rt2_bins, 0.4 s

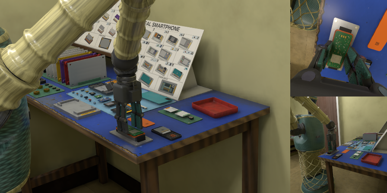R 518 -21 45, 0 0 -100, 96 27 0, 43. Base. Camera 60 -1441 645, 32 89 -32, 93 -36 -6

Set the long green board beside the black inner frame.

0 128 128 125 128 128 128 175 128 128 128
